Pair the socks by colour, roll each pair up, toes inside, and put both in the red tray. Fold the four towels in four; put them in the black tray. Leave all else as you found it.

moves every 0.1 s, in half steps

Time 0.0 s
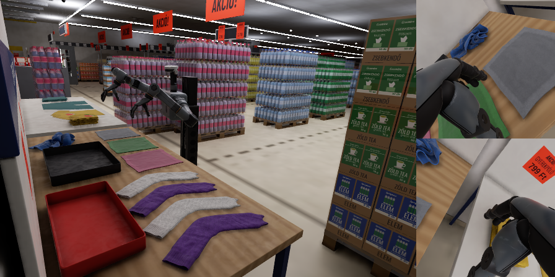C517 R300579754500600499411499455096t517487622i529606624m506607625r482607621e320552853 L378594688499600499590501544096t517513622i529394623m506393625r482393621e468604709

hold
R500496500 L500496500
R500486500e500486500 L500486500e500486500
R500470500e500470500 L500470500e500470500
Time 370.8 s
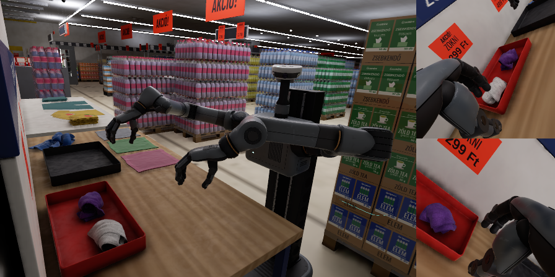C517 R413577489484598487423479440060t517509624i527584625m506586625r484585621e475564589 L491579413474596503596526488050t517487624i527420625m506420625r484420621e615549414

R500456500e498460498 L500456500e498458500
R500456500e500458500 L500456500e500456500
R500458500e500456500 L500458500e500458500
R500458500e500458500 L500458500e500458500
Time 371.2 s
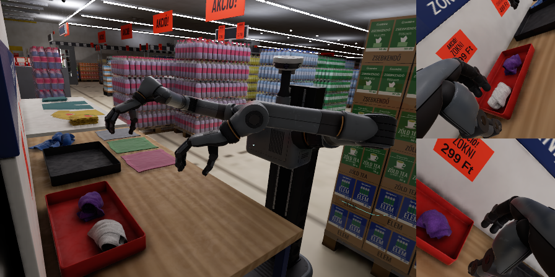C517 R413567489484598488423479440060t517509624i527585625m506586625r484585621e475554589 L491569413474596503596526488050t517487624i527420625m506420625r484420621e615540414

R500458500e500458500 L500458500e500458500
R500458500e500458500 L500456500e500458500
R500456500e500458500 L500456500e500458500
R502456500e500458500 L500458500e500458500
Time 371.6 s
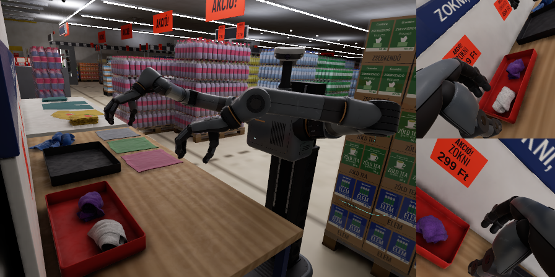C517 R413557489484598488423479440060t517509624i527585625m506586625r484585621e475545589 L491560413474596503596526488050t517487624i527420625m506420625r484420621e615530414

R502460500e500458500 L502462500e500458500
R500462500e500460500 L502462500e502460500
R500460500e500460500 L500460500e500460500
R500460500e500460500 L500460500e500460500
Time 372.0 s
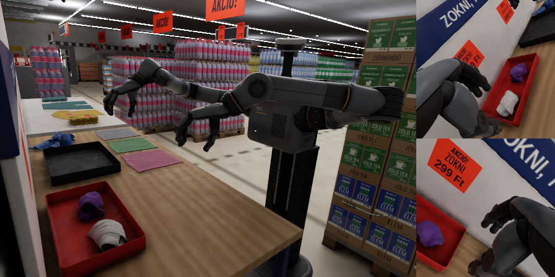C517 R413548489484598487423479440060t517509624i527585625m506586625r484585621e475536589 L491551413474596503596526488050t517487624i527420625m506420625r484420621e615521414

R500460500e500460500 L500460500e500460500
R500462502e500460500 L500460500e500460500
R500460500e500460500 L500458500e500460500
R500460500e500460500 L500460500e500460500
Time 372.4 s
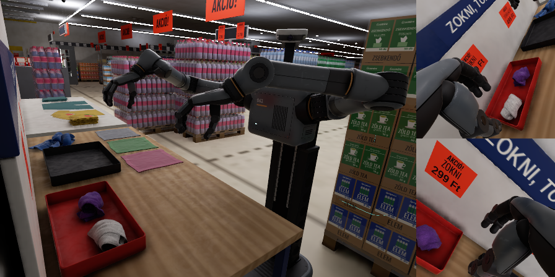C517 R413540489484598487423479440060t517509624i527585625m506586625r484585621e475527589 L491542413474596503596526488050t517487624i527420625m506420625r484420621e615512414

R500464500e500460500 L500464500e500462500
R502472500e500466502 L500474500e502464498
R502484500e500478502 L502486502e502478498
Le502492500
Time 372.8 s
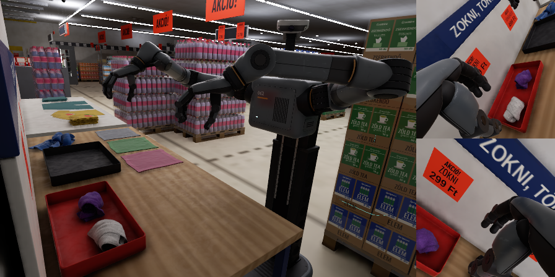C517 R413534489484598487423479440060t517509624i527585625m506586625r484585621e475520589 L491536413474596503596526488050t517487624i527420625m506420625r484420621e615505414

L500500500
hold
hold
hold
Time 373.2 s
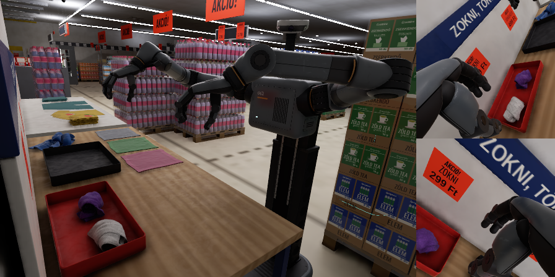C517 R413534489484598487423479440060t517509624i527585625m506586625r484585621e475521589 L491537413474596503596526488050t517487624i527420625m506420625r484420621e615505414

B500500499
B500500495
B500500489
B500500481
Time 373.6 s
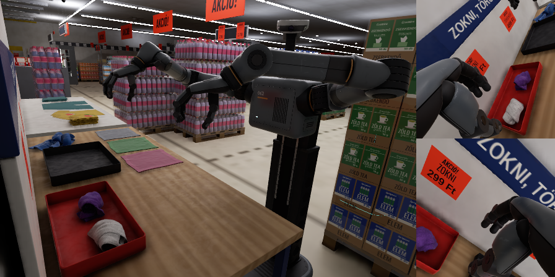C517 R413534492483598488422479441060t517509624i527585625m506586625r484585621e475521591 L489537414474596504595526486050t517487624i527420625m506420625r484420621e614505414

B500500474
R497500505 L497498504 B500500467
B500500461
R499498504500502500500 B500500456
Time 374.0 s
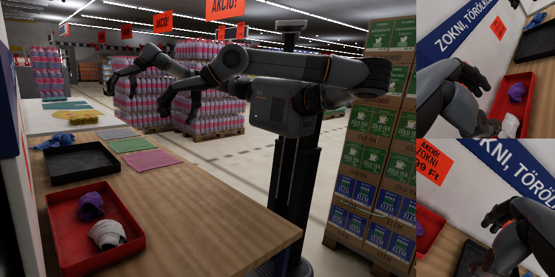C517 R408534512482598490416479450060t517509624i527585625m506586625r484585621e481521602 L476537427475596507593526476050t517487624i527420625m506420625r484420621e602505413

B500500452
B500500446
L500500502 B500500441
B500500436
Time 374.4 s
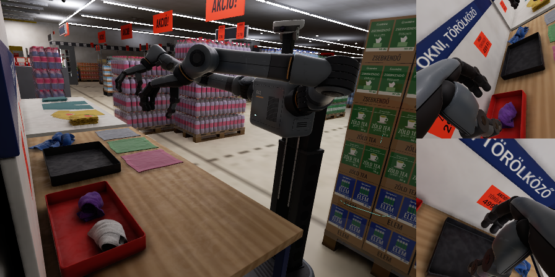C517 R406534544481598493409479465060t517509624i527585625m506586625r484585621e492520620 L459537448476596511588526461050t517487624i527420625m506420625r484420621e581505414

B500500432
R502500502 B500500428
R502500502 L502498502 B500500424
B500500421
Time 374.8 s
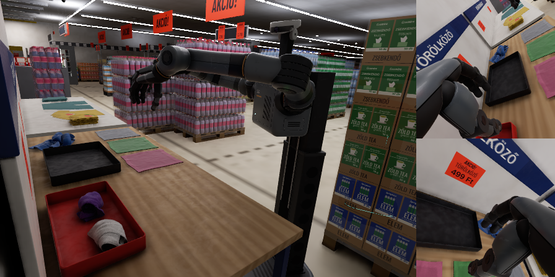C517 R412534586480598498403479486060t517509624i527585625m506586625r484585621e512520640 L442537481479596516577526442050t517487624i527420625m506420625r484420621e554505420

B500500419
B500500417
B500500416
R502498500 B500500415
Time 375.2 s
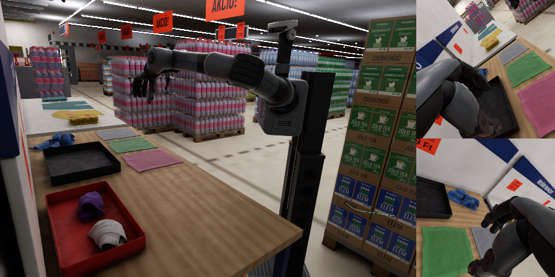C517 R429534630480598503403480511060t517509624i527585625m506586625r484585621e539520658 L432537521484597520560526425050t517487624i527420625m506420625r484420621e526505434

B500500415
B500500415
B500500415
B500500417
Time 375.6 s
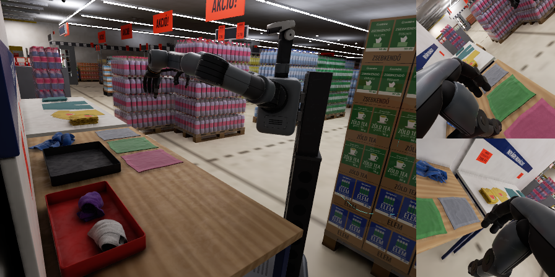C517 R458534670481598508409480535060t517509624i527585625m506586625r484585621e571520668 L432537564489597524539526412050t517487624i527420625m506420625r484420621e501505455

B500500419
B500500422
B500500425
B500500429
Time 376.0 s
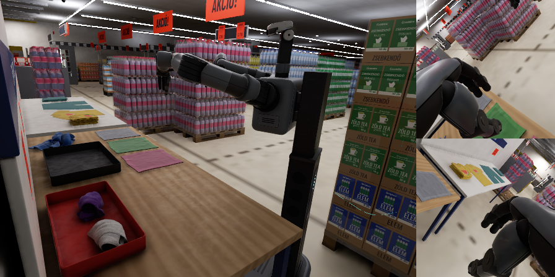C517 R492534698483598512419479556060t517509624i527585625m506586625r484585621e602520671 L443537601495597526518526405050t517487624i527420625m506420625r484420621e483505480

B500500432
B500500437
B500500441
R498500498 L498500498 B500500447
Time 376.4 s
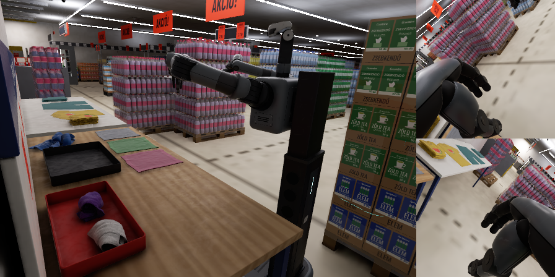C517 R524534715486598515431479570060t517509624i527585625m506586625r484585621e628520667 L457537629500597526499526403050t517487624i527420625m506420625r484420621e474505503

B500500452
B500500458
R498498498 B500500464
L498498498 B500500470
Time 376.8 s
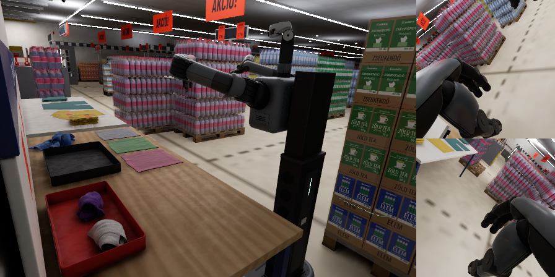C517 R545534723488598516440479578060t517509624i527585625m506586625r484585621e644521661 L469537645503597526488526404050t517487624i527420625m506420625r484420621e470505520

B500500477
L498500498 B500500483
R496500499 L496500497 B500500490
hold
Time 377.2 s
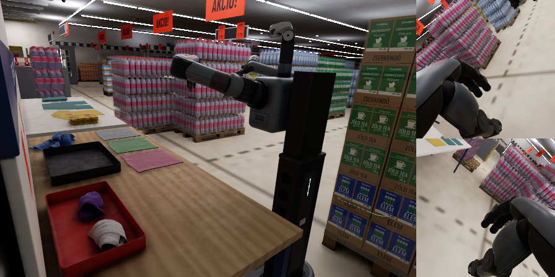C517 R554534725488598517444479580060t517509624i527585625m506586625r484585621e651521659 L473536651504597526483526405050t517487624i527420625m506420625r484420621e469505526

L498500498 B503500499
B508500500
B514500500
R497502504 B520500501
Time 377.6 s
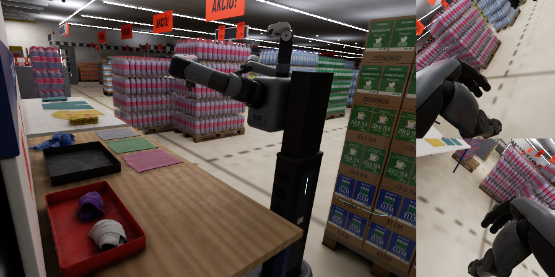C517 R551533728488598517444479580060t517509624i527585625m506586625r484585621e649521661 L471536654504596526483526405050t517487624i527420625m506420625r484420621e467505529

B526500500
B532500500
B537500500
B541500500
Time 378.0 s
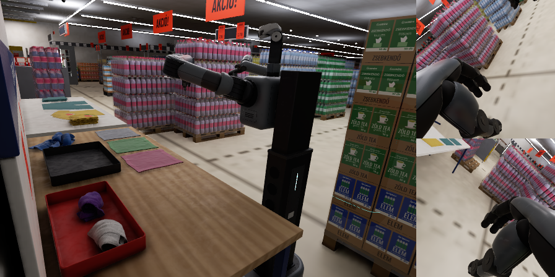C517 R542533740489598517444479580060t517509624i527585625m506586625r484585621e641521672 L462536666504596526483526405050t517487624i527420625m506420625r484420621e459505540

B546500500
B550500500
B554500500
B557500500
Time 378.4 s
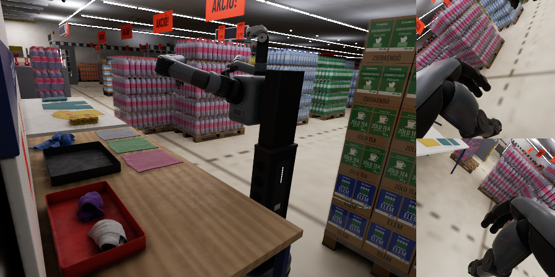C517 R529533758489598517444479580060t517509624i527585625m506586625r484585621e628521689 L449536684504596526483526405050t517487624i527420625m506420625r484420621e446505557

B560500500
B563500500
B565500500
B567500500
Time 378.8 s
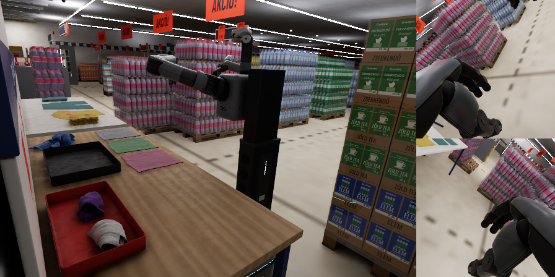C517 R513534781489598517444479580060t517509624i527585625m506586625r484585621e612521712 L433536707504596526483526405050t517487624i527420625m506420625r484420621e430505580

B568500500
B568500500
B568500500
B568500500
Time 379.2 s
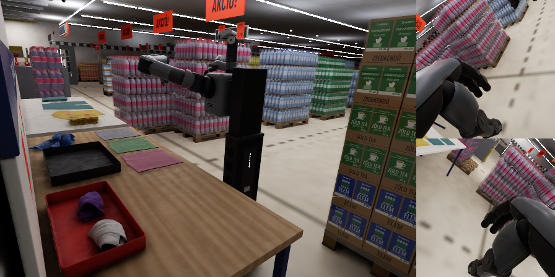C517 R495534805489598517444479580060t517509624i527585625m506586625r484585621e594521736 L415536731505596526483526405050t517487624i527420625m506420625r484420621e413505604

B567500500
B565500500
B563500501
B561500501
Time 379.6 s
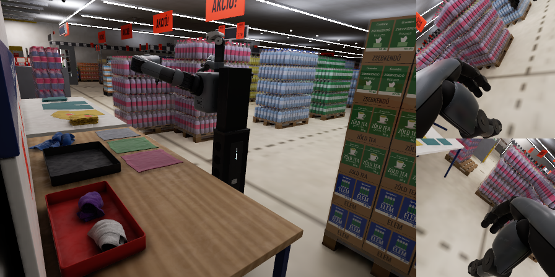C517 R478534828489598517444480580060t517509624i527585625m506586625r484585621e577521759 L398537754505597526483526405050t517487624i527420625m506420625r484420621e396505627

B558500500
B554500500
B550500500
B546500500
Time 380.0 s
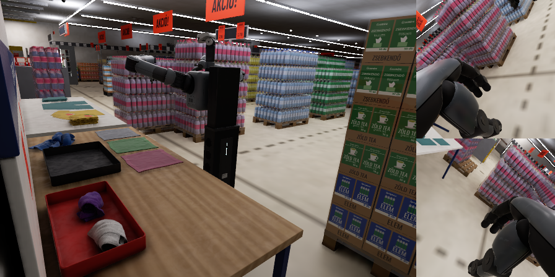C517 R464534847489598517444480580060t517509624i527585625m506586625r484585621e563521779 L384537773505597526483526405050t517487624i527420625m506420625r484420621e382505646

B543500500
B538500500
B532500500
B526500500
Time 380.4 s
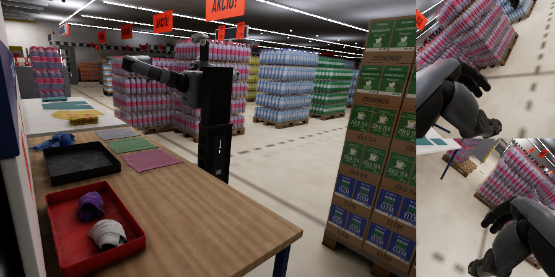C517 R454534860489598517444480580060t517509624i527585625m506586625r484585621e553521793 L374537786505597526483526405050t517487624i527420625m506420625r484420621e372505660

B521500500
B515500500
B509500500
hold
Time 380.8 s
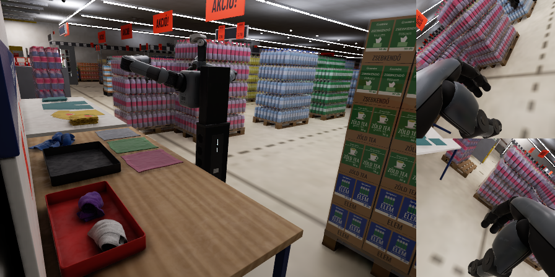C517 R451534865489598517444480580060t517509624i527585625m506586625r484585621e549521798 L371537790505597526483526405050t517487624i527420625m506420625r484420621e367505666

B501500503
B500500509
B500500517
B500500525
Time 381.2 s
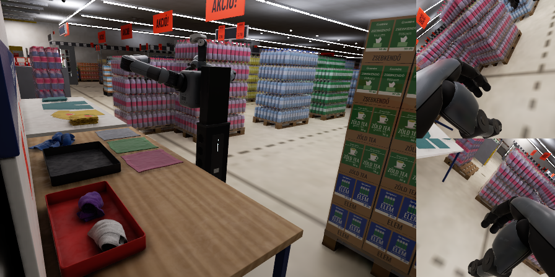C517 R446534863488598517441479578060t517509624i527585625m506586625r484585621e546521800 L368536786503597526486526404050t517487624i527420625m506420625r484420621e368505663

R494500499500498500500 B500500532
L496500497 B500500538
B500500543
B500500548
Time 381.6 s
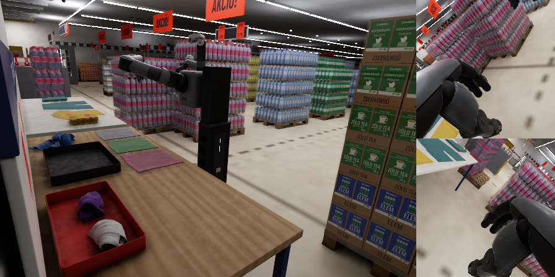C517 R423534856486598515432479570060t517509624i527585625m506586625r484585621e532521805 L356536770500597526498526404050t517487624i527420625m506420625r484420621e370505649

L500500498 B500500553
R498500500 B500500558
L498500498 B500500564
B500500568
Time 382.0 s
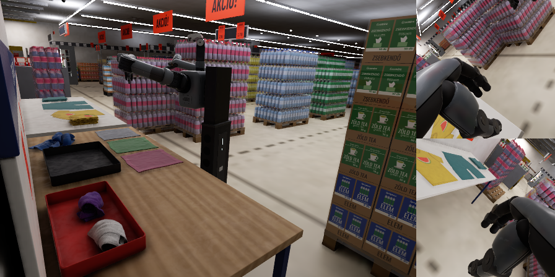C517 R392534840483598512420479557060t517509624i527585625m506586625r484585621e510521809 L342537744496597526516526405050t517487624i527420625m506420625r484420621e377505628

B500500572
B500500575
R500500498 B500500579
L500500498 B500500581
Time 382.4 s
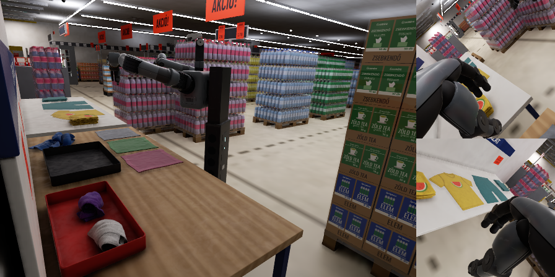C517 R358534812481598508409479537060t517509624i527585625m506586625r484585621e480521810 L331536707490597524537526411050t517487624i527420625m506420625r484420621e392505603

B500500583
R500498498 B500500584
B500500585
B500500585
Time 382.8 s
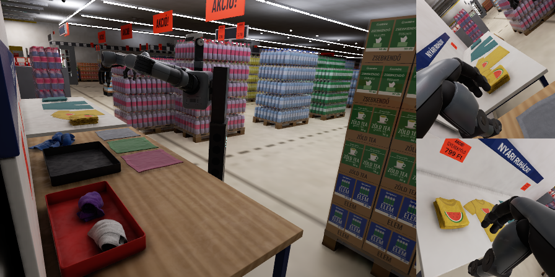C517 R329534774480598503403479513060t517509624i527585625m506586625r484585621e448521802 L330537665484596521558526423050t517487624i527420625m506420625r484420621e415505580

B500500585
B500500584
B500500582
B500500579
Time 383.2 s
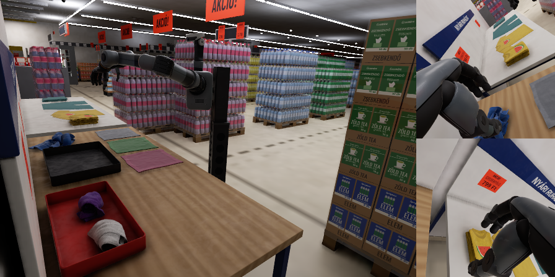C517 R311534729480598498403479488060t517509624i527585625m506586625r484585621e418521786 L339537624479596516576526440050t517487624i527420625m506420625r484420621e443505563

B500500577
B500500574
B500500570
B500500566
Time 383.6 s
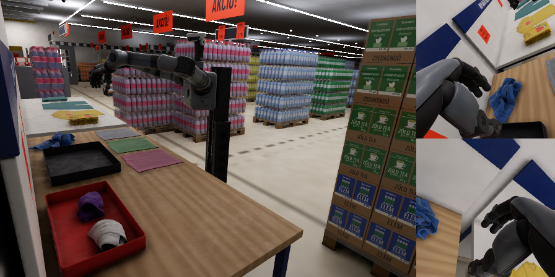C517 R305534688481598493408479467060t517509624i527585625m506586625r484585621e396521767 L355537591476596511587526458050t517487624i527420625m506420625r484420621e470505555

R502500502 B500500561
L500498502 B500500557
B500500551
B500500545
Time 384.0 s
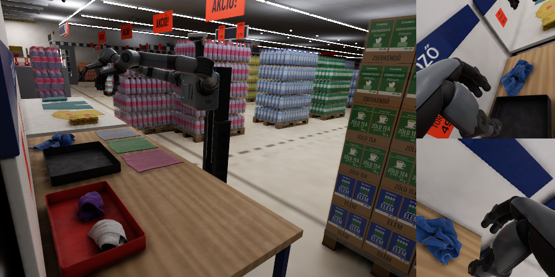C517 R306534656482598490415479452060t517509624i527585625m506586625r484585621e383521748 L372536569475596507593526473050t517487624i527420625m506420625r484420621e492505552

R500500502 L500500502 B500500539
R499500504 L499500504 B500500533
B500500527
B500500520
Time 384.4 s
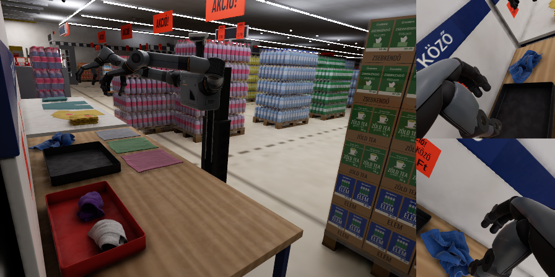C517 R309534639483598488420479444060t517509624i527585625m506586625r484585621e376521737 L383537558474596505595526482050t517487624i527420625m506420625r484420621e506505553

B500500514
R499500504 L498500502 B500500507
hold
hold
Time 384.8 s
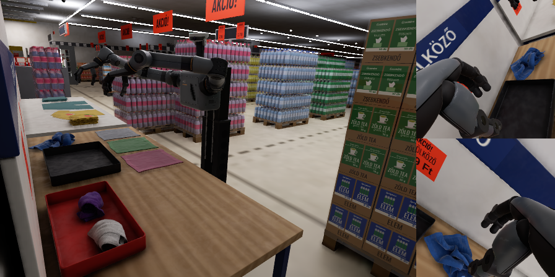C517 R310534635483598488421479442060t517509624i527585625m506586625r484585621e375521734 L385537556474596504595526484050t517487624i527420625m506420625r484420621e509505553

hold
hold
hold
R532514484500496498500r500499500 L524516493500494498500
R562530468503492496500t500504500i500497500m500499500r500498500 L548530487499486496500r500501500
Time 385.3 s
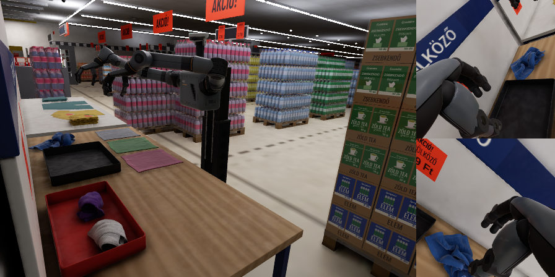C517 R312535634484598488421480442060t517509624i527585625m506586625r484585621e375521734 L386538556475597504596526486050t517487624i527420625m506420625r484420621e511505553

R575536462503492496500t500501500i500498500m500498500 L561536484499484494500t500499500m500501500
R577536463503492496500t500502500m500499500r500498500 L561536484499486494500
R574538466503492496500t500506500i500496500m500497500 L556540487499486494500t500495500i500503500m500502500
R570540469503492496500t500500499i500499500m500499500r500498500 L551540490501486494500t500499500i500501500m500501500
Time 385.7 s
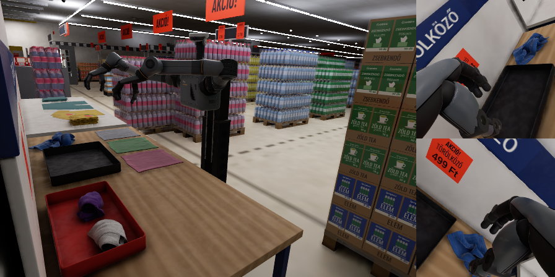C517 R329543626487599489425483436055t517511624i527582625m506584625r484583621e374524733 L399546552478598500598522497048t517485624i527421625m506421625r485420621e523506555

R568540469503492496500t500504500i500497500m500498500 L551540490501486494500
R570540469503492496500t500499500i500499500m500498500r500498500e496510491 L553538492499486494500r500501500
R573540472503494496500t500503500i500498500m500499500 L552538494499488494500
R573540474503494496500t500507500i500496500m500498500r500498500 L550540496501488494500i500501500m500501500
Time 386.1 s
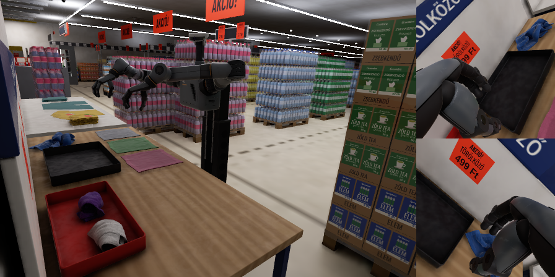C517 R344552620489599491428486432051t517513624i527580625m506582625r484581621e374527731 L411555550483598498598517507047t517485624i526421625m506421625r485421621e533507557

R570542476503494496500t500501500i500499500m500499500 L547542500501488494500
R568544475503494496500t500504500i500497500m500497500r500498500 L543542501501488494500t500499500
R568544477503494496500t500498500i500501500 L542542505501490494500
R563540480503494496500t500498500 L537540508501490496500
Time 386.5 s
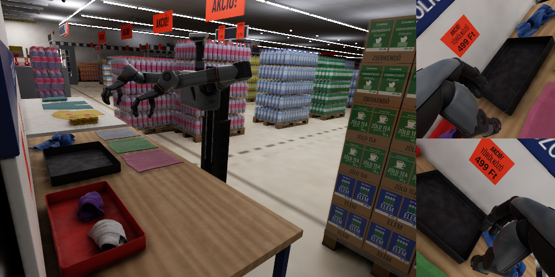C517 R360562615492599492431489429044t517517624i526577625m506580625r485579621e372532727 L421564551487599498598513516046t517485624i526422625m506422625r485421621e540507561

R539524488 L524524505
R513508497500498500500
Le500508498
hold
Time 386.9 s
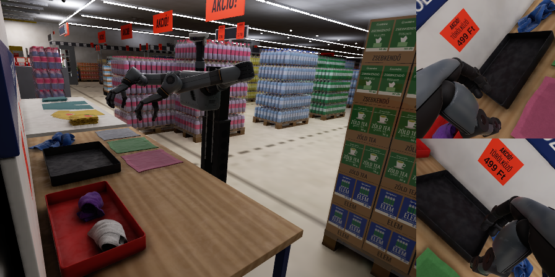C517 R365565613493599493432490427047t517515624i526578625m506579625r485579621e372533725 L424567551487599498597513519046t517484624i526422625m506422625r485421621e542508562

Le503514496
hold
Le500512498
L498498500500500500500
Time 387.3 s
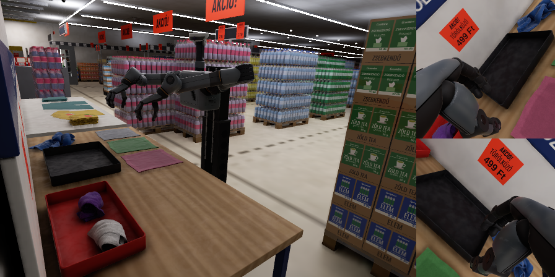C517 R365565613493599493432490427047t517515624i526578625m506579625r485579621e372533725 L424567551488599498597513519046t517484624i526422625m506422625r485421621e543510561

Le499516496
Le503524495
L502502500
Le503522496
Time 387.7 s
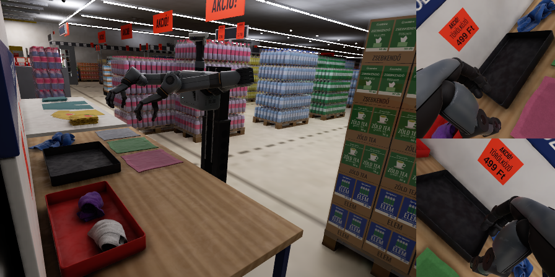C517 R365565613493599493432490427047t517515624i526578625m506579625r485579621e372533725 L424568551488599498597512519046t517484624i526422625m506422625r485421621e543514560

Le505534495
Le503540495
Le501544494
Le497556493
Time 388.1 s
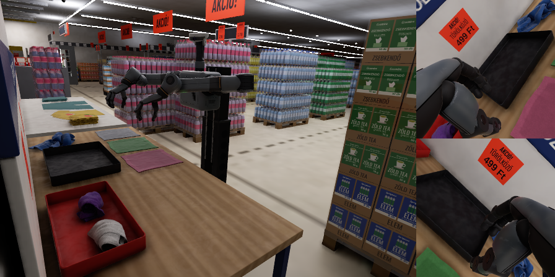C517 R365565613493599493432490427047t517515624i526578625m506579625r485579621e372533725 L423567551488599498597512519046t517484624i526422625m506422625r485421621e544522559

R511506496t500501500i500499500m500499500r500499500 L505508503500498500500r500501500e500554498
R539524490500498498500e498508489 L520524510500494498500e517522508
R560540486503496496500 L532538515501492496500
R569544484502494498500 L535542519501492496500
